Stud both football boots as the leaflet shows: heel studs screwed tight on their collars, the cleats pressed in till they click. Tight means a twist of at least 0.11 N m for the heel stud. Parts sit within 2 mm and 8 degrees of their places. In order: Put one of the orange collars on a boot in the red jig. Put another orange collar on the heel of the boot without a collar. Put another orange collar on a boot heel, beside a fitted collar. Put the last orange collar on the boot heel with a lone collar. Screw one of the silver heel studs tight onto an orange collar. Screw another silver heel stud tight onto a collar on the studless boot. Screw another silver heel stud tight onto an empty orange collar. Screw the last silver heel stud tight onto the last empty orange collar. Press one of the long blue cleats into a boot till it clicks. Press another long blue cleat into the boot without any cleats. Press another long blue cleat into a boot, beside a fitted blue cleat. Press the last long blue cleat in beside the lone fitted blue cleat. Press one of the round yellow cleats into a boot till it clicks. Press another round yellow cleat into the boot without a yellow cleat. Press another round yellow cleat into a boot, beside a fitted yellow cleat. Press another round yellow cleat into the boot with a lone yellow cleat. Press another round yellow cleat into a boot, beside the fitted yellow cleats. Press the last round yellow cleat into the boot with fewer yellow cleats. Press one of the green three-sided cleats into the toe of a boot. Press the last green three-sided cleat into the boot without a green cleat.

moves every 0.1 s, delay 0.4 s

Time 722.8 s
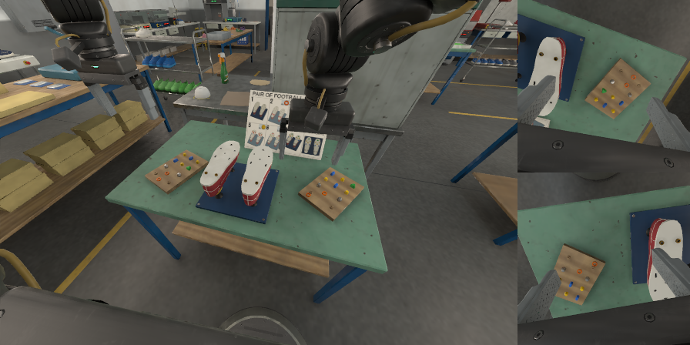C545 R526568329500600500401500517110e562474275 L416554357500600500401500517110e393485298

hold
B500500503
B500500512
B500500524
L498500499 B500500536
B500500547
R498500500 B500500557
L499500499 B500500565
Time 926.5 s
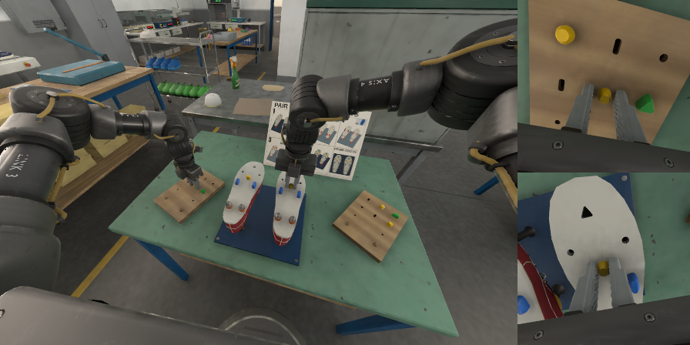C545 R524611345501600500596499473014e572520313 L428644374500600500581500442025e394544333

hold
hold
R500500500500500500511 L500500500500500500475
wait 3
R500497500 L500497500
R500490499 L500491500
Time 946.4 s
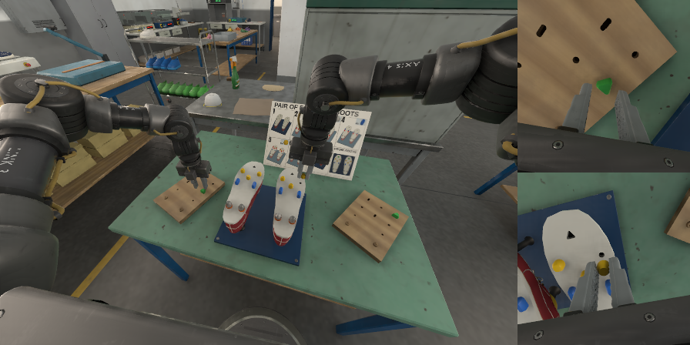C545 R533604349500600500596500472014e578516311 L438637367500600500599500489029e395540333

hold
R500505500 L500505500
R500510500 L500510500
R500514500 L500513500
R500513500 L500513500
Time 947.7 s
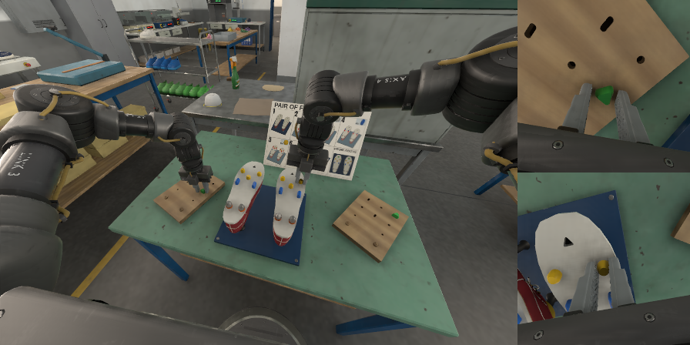C545 R533611350500600500596500472014e578521313 L438644367500600500600500490029e396544334

R500508499
R500504499499500500500
R499501499 L500500501
R499499499
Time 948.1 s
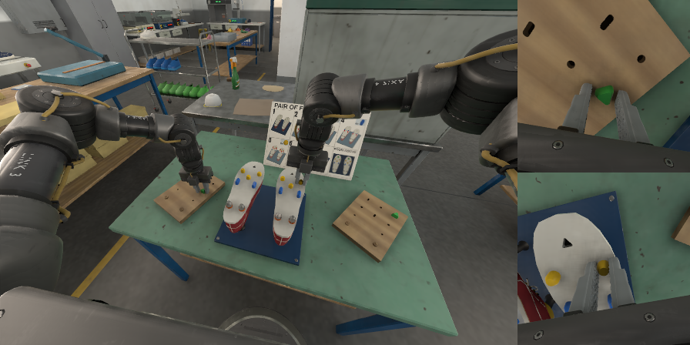C545 R533611350500600501596500473014e578522314 L438644367500600500600500490029e396544335

hold
hold
R499498499500500500515 L500500500500500500471
hold
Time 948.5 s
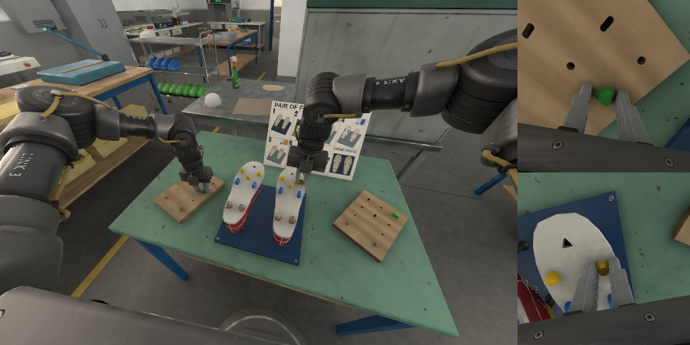C545 R533611350500600500596500473014e578521313 L438644367500600500600500490029e396544334

hold
hold
R501499500 L500499500
R501494501 L500493500
R502488500e500489496 L500485500
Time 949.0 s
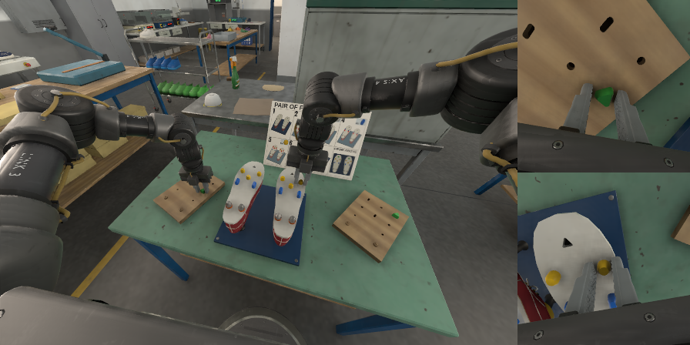C545 R532611349500600500596500473029e578521313 L438644367500600500600500490019e396544334

R508483498500502500500 L502473499
R519483496500504500500 L504464499
R535492495500508500500 L512455500500498500500
R547502494500513500500 L522451501499496501500e515468499
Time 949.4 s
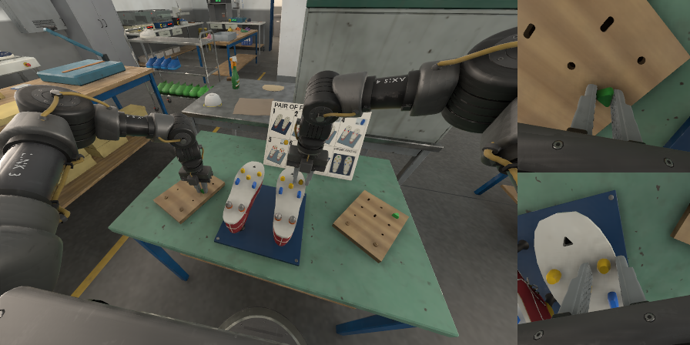C545 R533610350500600500596500473029e578519312 L438643367500600500600500490018e396543334

R555511493500517500500 L532450502499493501500e524468501
R556514493500519500500 L538454503500491501500e530471503
R555515492500520500500 L543460502500489500500e534476504
R553514492500522500500 L547464503500489500500e542473503
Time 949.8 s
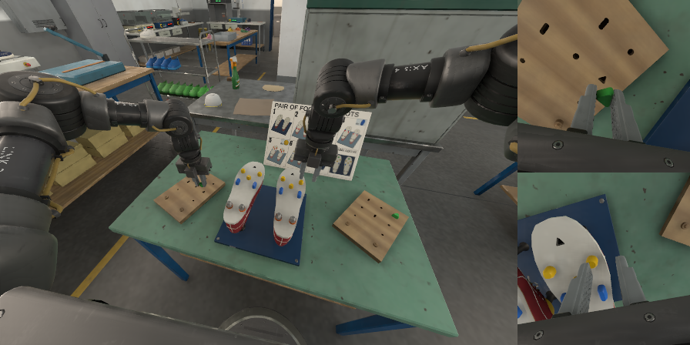C545 R542605348500600500594500466029e588517309 L441629367501600501600499492018e398533333

R553516492500523500500 L550470503499489500500e547476502
R553516493500523500500 L553475503500489500500e548482502
R553518493500523500500 L554483503500490500500e549487501
R553518493500524500500 L552490503500491500500e550490500
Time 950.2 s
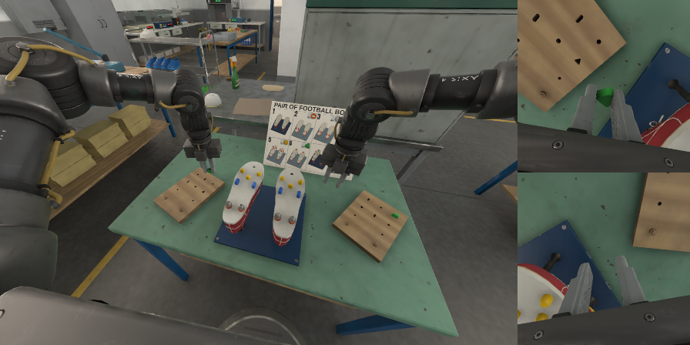C545 R562610345500600500582500443029e605522303 L455612368500600500600500504018e410523334

R552518493500524500500 L546496503500493499500e545496500
R552519493500523500500 L539501502500495499500
R551520493500520500500 L529504501500497500500
R551521493500519499500 L520504501
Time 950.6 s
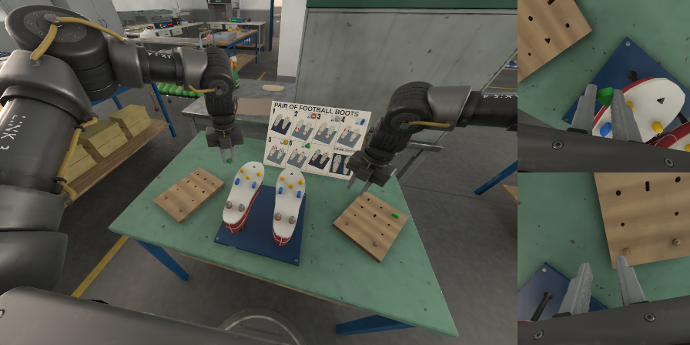C545 R583616343500600500561500421029e619527296 L476603369500600500598500518018e430516334

R549521493500516499500e519514484 L512503501
R546521494500514499500e516511485 L506502500
R538520494500509500500 L502501500
R530519495500505500500
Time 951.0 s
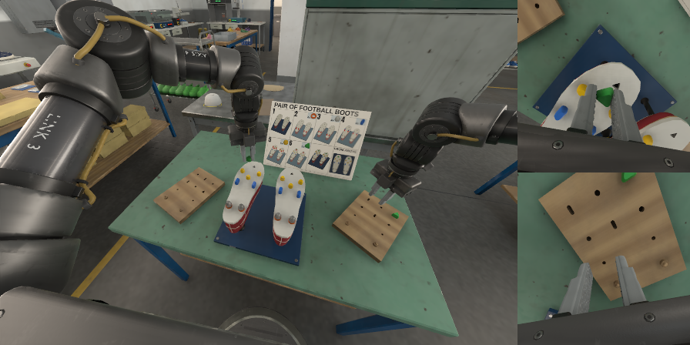C545 R603624340499600500535500406029e630534288 L490603370500600499597501524018e442518334

R521516497
R514512499
R507509499
R503505499
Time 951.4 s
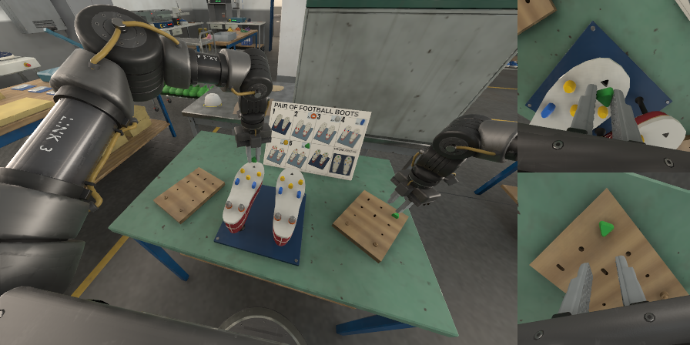C545 R620632337500600500519500402029e635539283 L492604370500600500597500525018e444518334

hold
hold
hold
R500505500 L500505500
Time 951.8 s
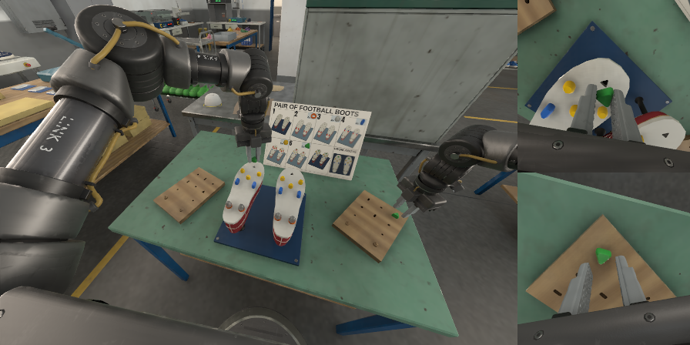C545 R625637337500600500518500402029e636541283 L492604370500600500597500525018e444518334

R500510500 L500510500
R500514500 L499514500
R500513501 L499513500
R500510500 L499512500
R500508499 L500509500
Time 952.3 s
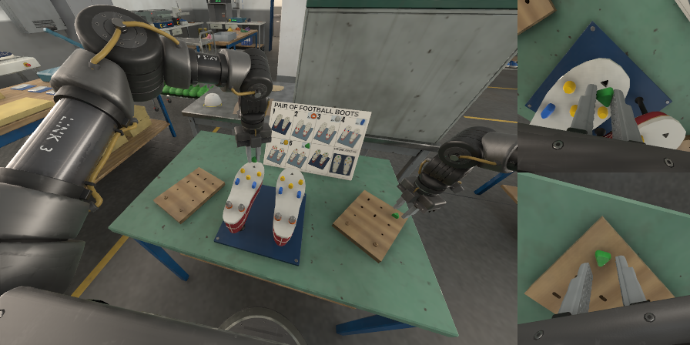C545 R625638337500600500518500402029e636542283 L492605370500600500597500525018e444519335

R500505500 L500509500
R500504500 L500509499
L500510499
L500511500500500499500
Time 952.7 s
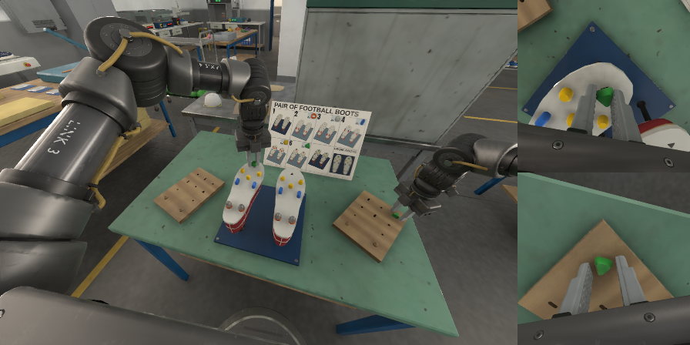C545 R625643337500600500518500402029e636545284 L492610370500600500597501525018e444522336

L500512500
hold
L500507500
L500503500
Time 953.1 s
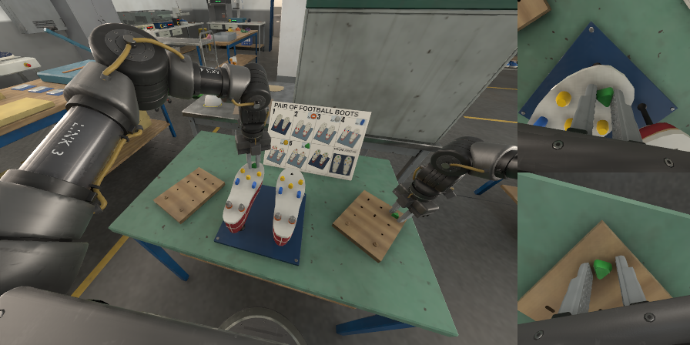C545 R625644337500600500518500402029e636546284 L492611371500600500597500525018e443523337

L500500500
L500498500
hold
hold
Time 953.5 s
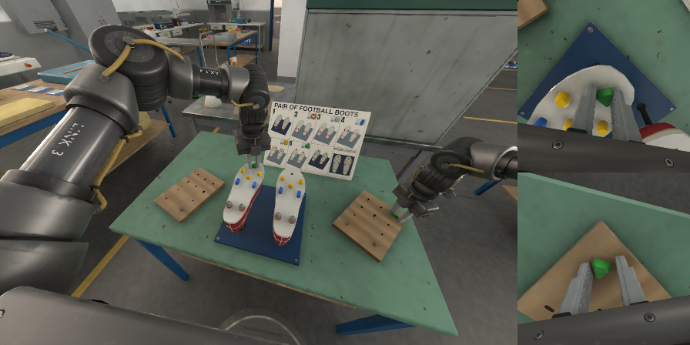C545 R625644337500600500518500402029e636546284 L492612371500600500597499525018e443523337

R500499500500500500471 L500498500500500500511
hold
hold
hold
hold
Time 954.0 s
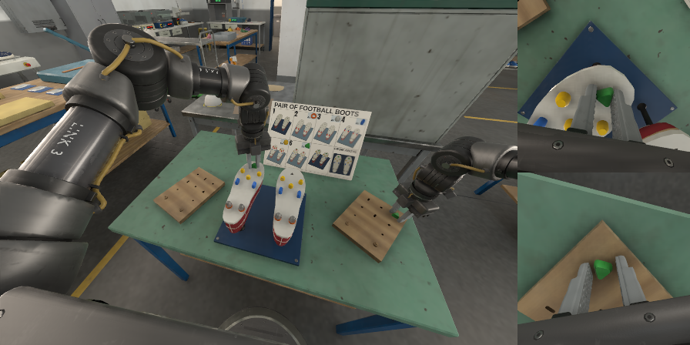C545 R625644337500600500518500402029e636545284 L492611370500600500597500525018e443523336

hold
R500499500 L499499499
R500493500 L499497499
R499485500 L500493500
R496473500 L500488500
R491464501 L499482500
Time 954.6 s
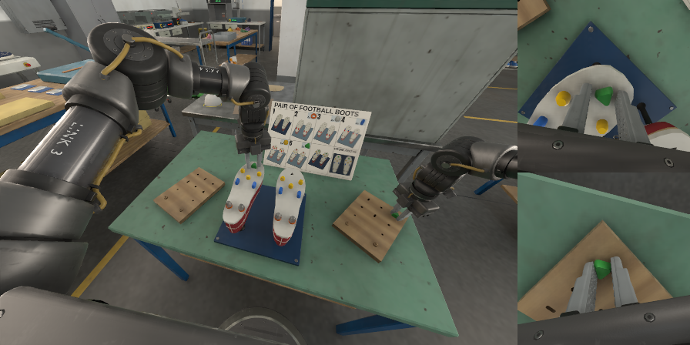C545 R625644337500600500518500402018e636545284 L492611370500600500597500525029e443523336

R478459505500498500500 L495478500
R464460508500495500500e485474511 L490477500
R453464511499493500500e480475516 L484480500
R448467513499491500500e475476520 L479482501
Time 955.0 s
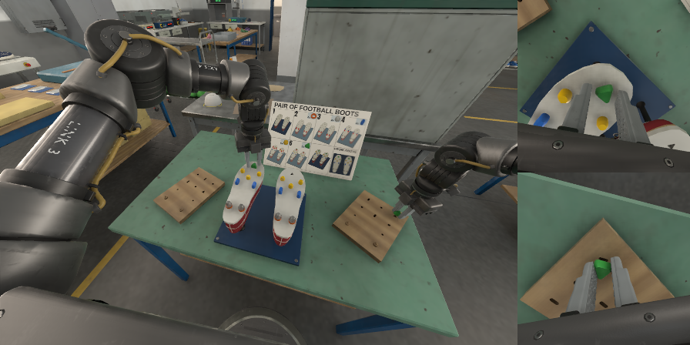C545 R624637337500600500518500402018e636541282 L492608370500600500597500525029e443520335

R445471513500490500500 L476484502
R445474513500489500500 L477485502
R444477513500489500500 L476486501
R443479513500488500500 L475486501
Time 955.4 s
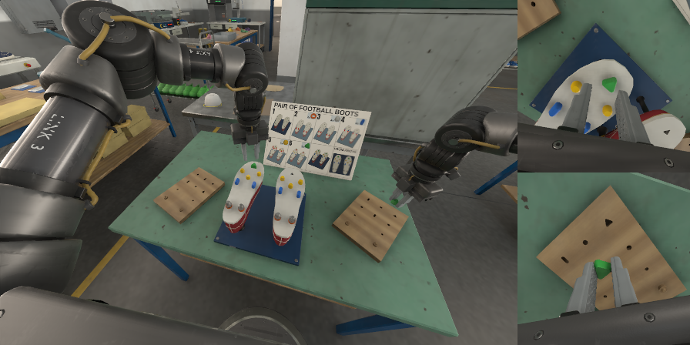C545 R610623340500600500525500403018e629531288 L488600370500600500597500525029e438515334

R443481513500487500500e459479522 L474488501e481489493
R442482513500487501500e455476520 L474489502
R441484514500487501500e452480520 L474489501
R441486513500488500500 L474490501
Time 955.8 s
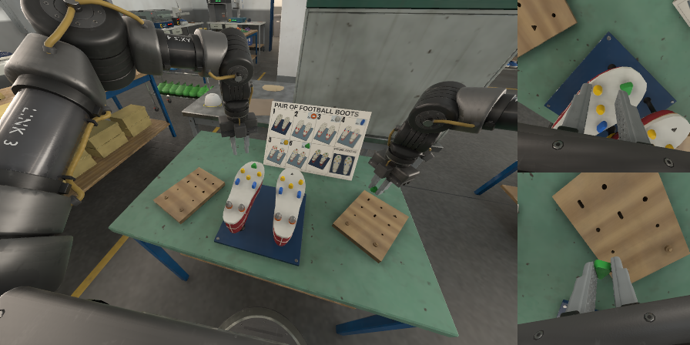C545 R589613346500600500538500408018e617525296 L479594371500600500597500524029e430512332

R441489514500488500500 L474492502
R441491514500489500500 L476494502
R443494514500490501500 L478495501
R446496513500492501500 L482496501
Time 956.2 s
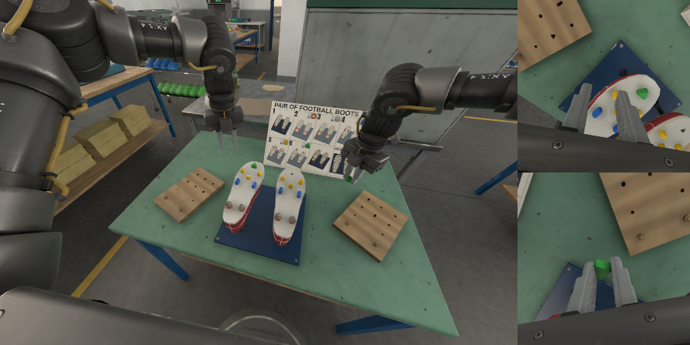C545 R567606351500600500554500416018e600518304 L469589371500600500597500525029e423508329

R453499511500494500500 L486498500
R460502509500495500500 L491499500
R471503507 L495499500
R480502505 L497499501
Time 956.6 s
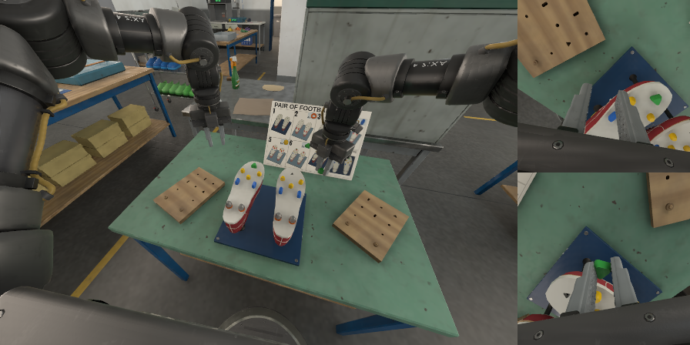C545 R545603356500600500565500424018e581517311 L460587372501600500597500525029e417507328

R488501503
R493501502
R497500500501499500500
R499500500
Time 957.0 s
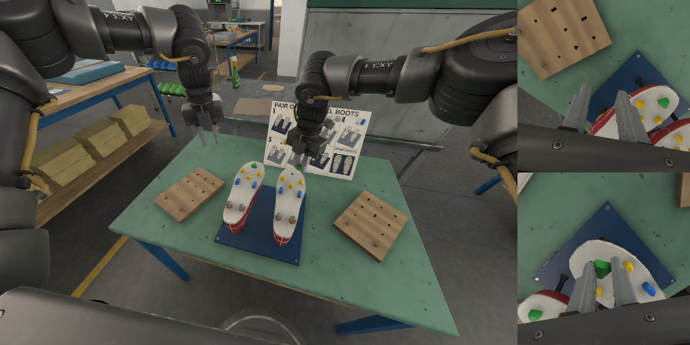C545 R530603360500600499570499428018e568519313 L457587372500600500597500525029e415507327

hold
hold
R500505500e499500500
R500510499
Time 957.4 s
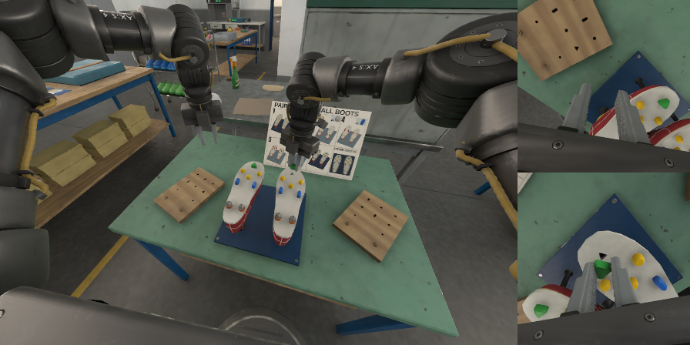C545 R527604360500600500570500429018e566519314 L456587372500600500597500525029e415507327

R500513499
R500513500
R500512500
R500510500
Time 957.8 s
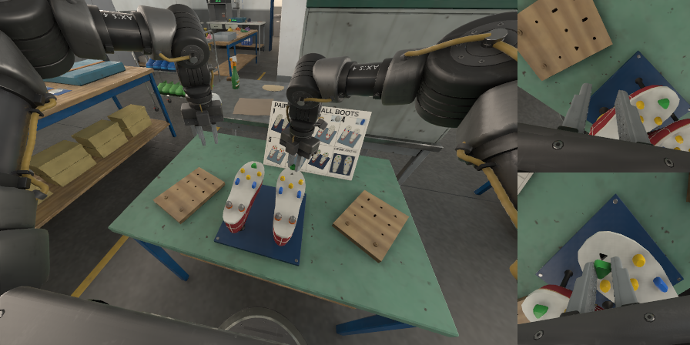C545 R527605360500600500570500429018e566519314 L456586372500600500597500525029e415507327

R500508500
R500510499 L500500499
R500510500
R500513500
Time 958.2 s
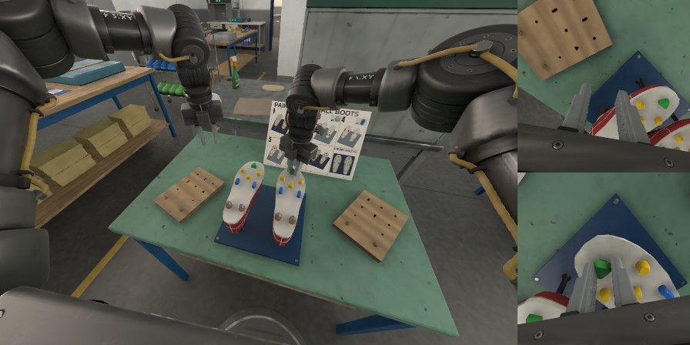C545 R527610360500600500570500429018e567522315 L456587372500600500597500525029e415507327

hold
R499512499499500500500
R499509499
R499505499
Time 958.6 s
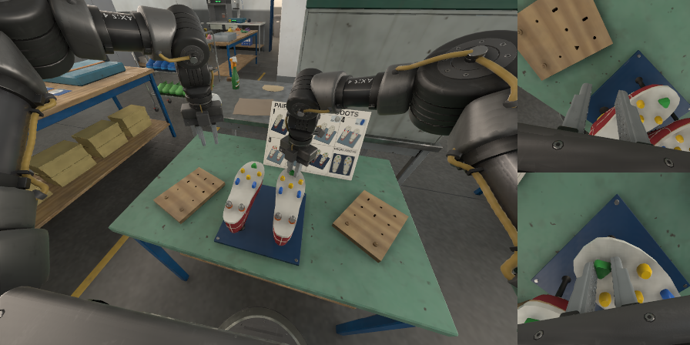C545 R528611361500600501570501429018e567524316 L456586372500600500597500525029e415507328

R499502499
R499499499
hold
hold
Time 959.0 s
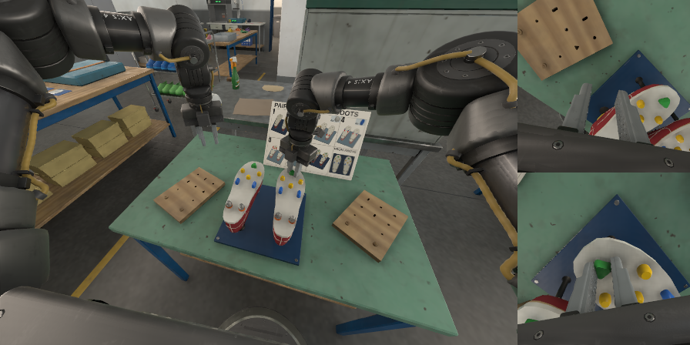C545 R528611361500600501570501428018e567523315 L456587372500600500597500525029e415507328

R499503499
R499507499
R499511499
R499515499
R499516499
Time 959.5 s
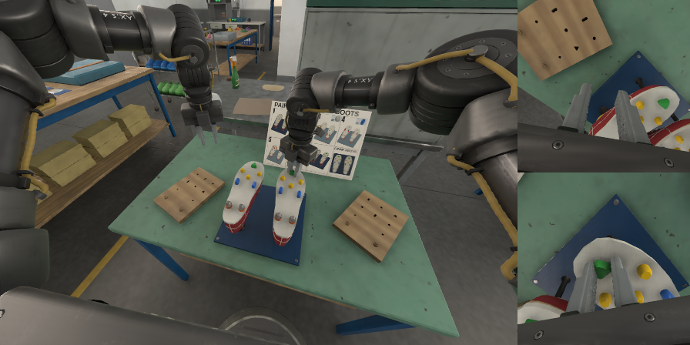C545 R528611360500600500570500429018e567523315 L456586372500600500597500525029e415507327

hold
R499511499
R499505499
R499501499
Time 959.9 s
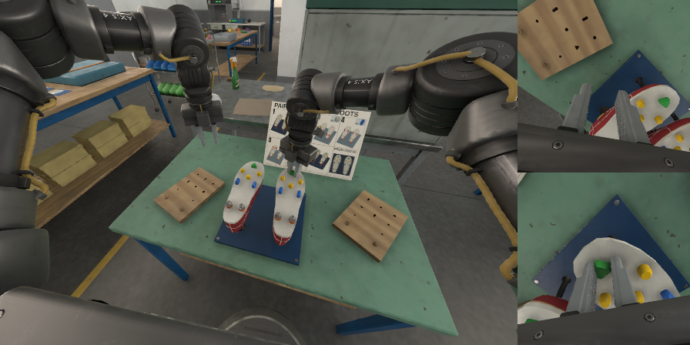C545 R528611361500600501570501428018e567524316 L456586373500600500597500525029e415507328

R499499499
L500499500
hold
hold
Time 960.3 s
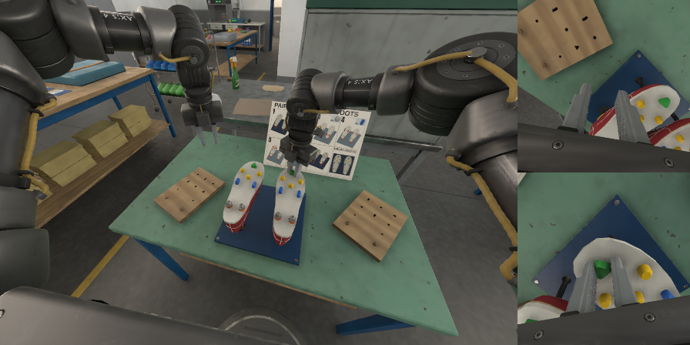C545 R528611361500600501570500428018e567523315 L456587372500600500597500525029e415507327

hold
R499503499
R499508499
R499513499
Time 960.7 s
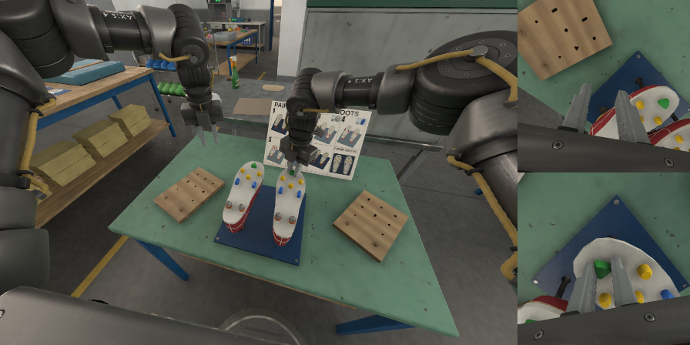C545 R528611360500600501570500428018e567523315 L456586372500600500597500525029e415507327

R499519499
R499520499
R500519499
R500511499
R500504499
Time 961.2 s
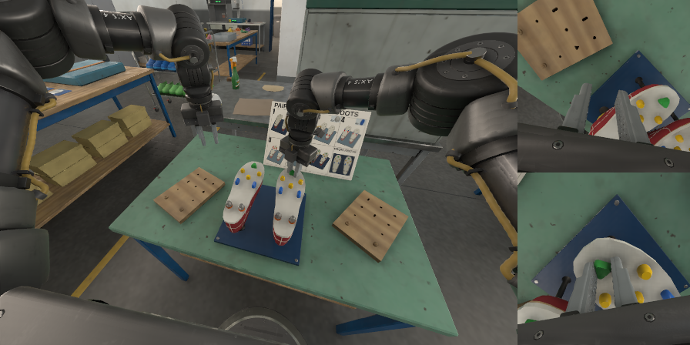C545 R528611361500600502570501428018e567524316 L456586373500600500597500525029e415507328

R500500499
R499498499
hold
hold
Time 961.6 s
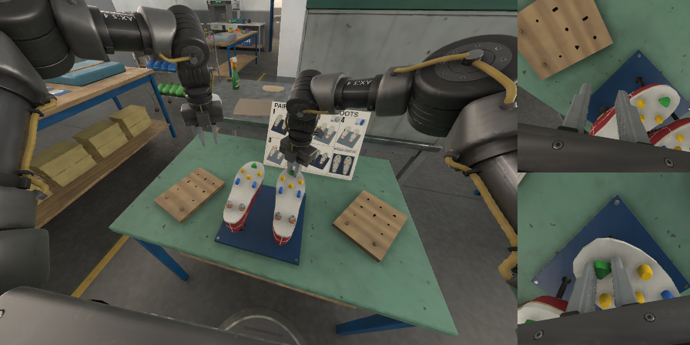C545 R528611361500600501570501428018e567524316 L456587372500600500597500525029e415507328

hold
hold
R500499499500500500500
hold
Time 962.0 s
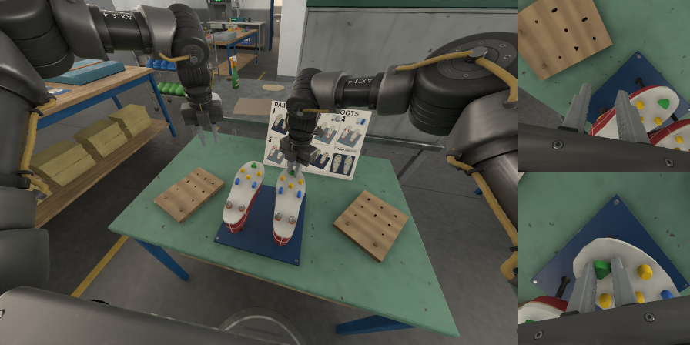C545 R528611360500600501570500428018e567524315 L456586372500600500597500525029e415507327

hold
hold
R500500499500500500500
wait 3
R500500499500500500511
hold
hold
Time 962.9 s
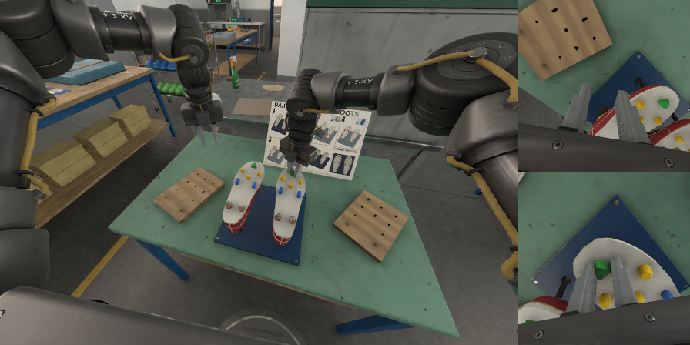C545 R528611360501600501570500428018e567524315 L456587372500600500597500525029e415507327

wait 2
R500496500
R500489500499500500500
R501480499
R504473498
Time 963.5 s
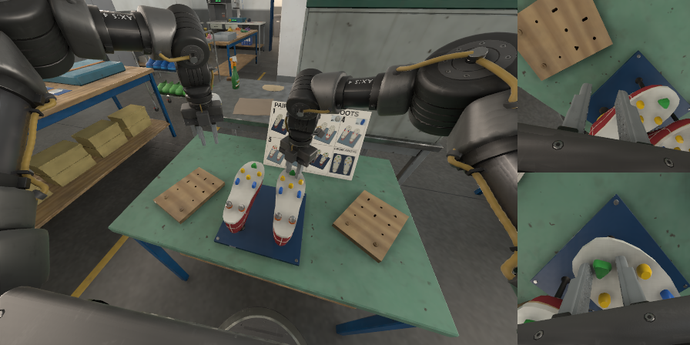C545 R528611360501600501570500428029e567524315 L456587372500600500597500525029e415507327

R514469493
R525468487e526471484
R535471481e535468480
R540474479e539472478
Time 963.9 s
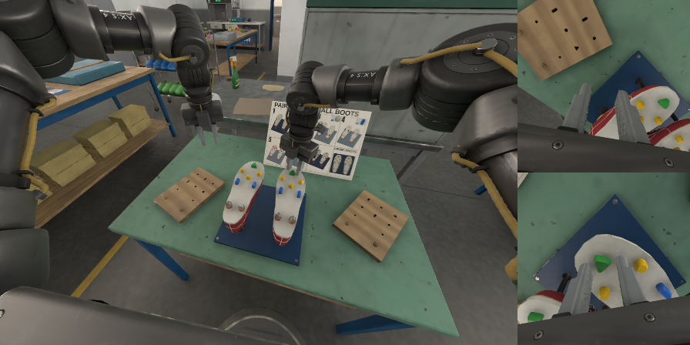C545 R528605360501600500570500428029e567520314 L456587372500600500597500525029e415507327

R541478478e541480479
R540481479e540485479
R536485481e535488481
R531490484e530491483
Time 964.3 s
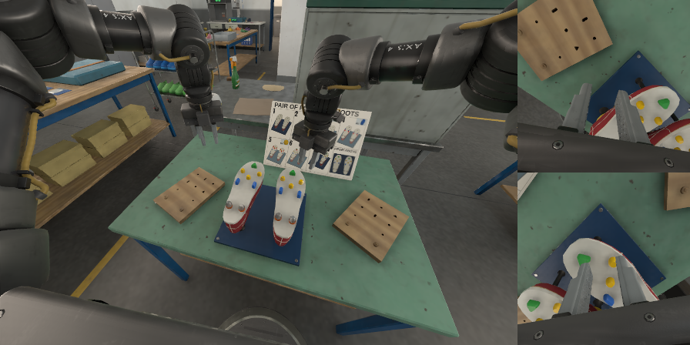C545 R539594354500600501570500428029e579509307 L456587372500600500597500525029e415507327

R525494487
R518496490
R512498494
R507499497
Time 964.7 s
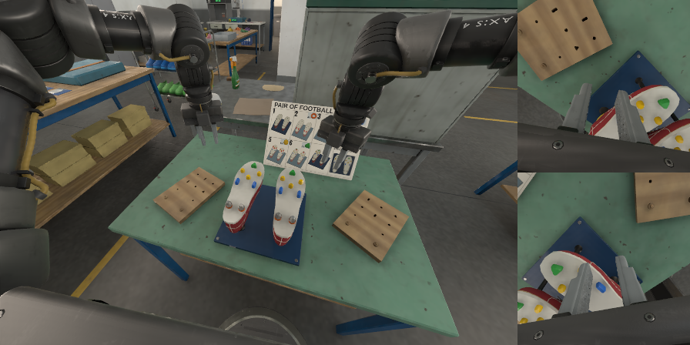C545 R553588346500600501570500428029e593504300 L456587372500600500597500525029e415507327

hold
R501500499
hold
hold
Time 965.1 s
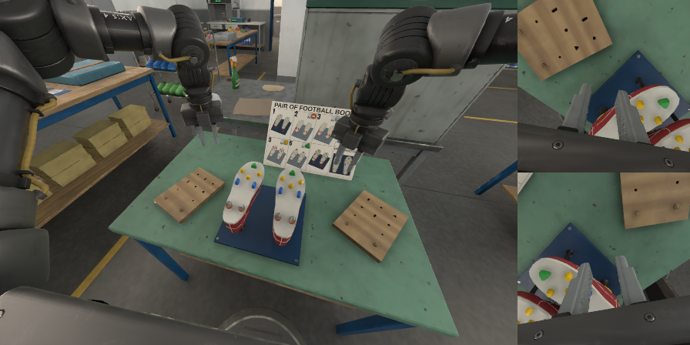C545 R559587344500600500570500428029e598503297 L456587372500600500597500525029e415507327

hold
hold
hold
hold
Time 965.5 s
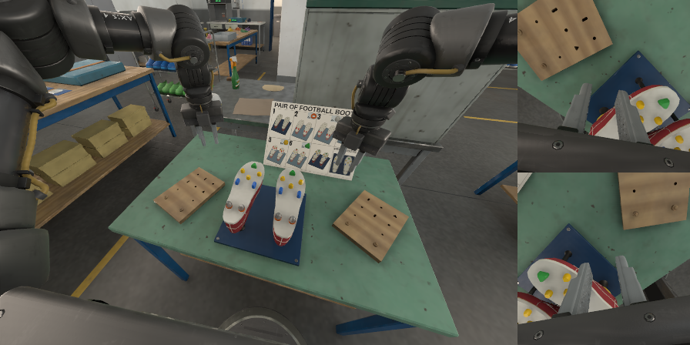C545 R559587343501600500570500428029e598503297 L456587372500600500597500525029e415507327

hold
hold
hold
hold
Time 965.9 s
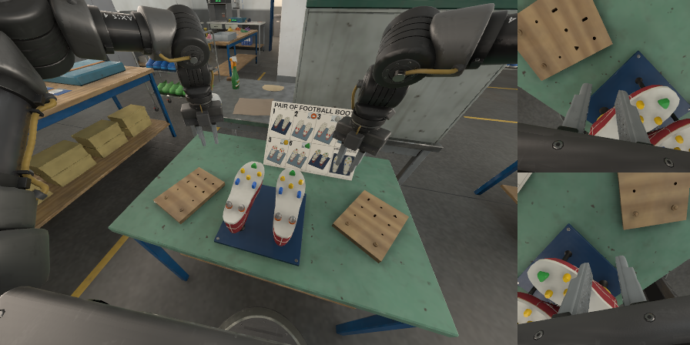C545 R559587343501600500570500428029e598503297 L456587372500600500597500525029e415507327

done
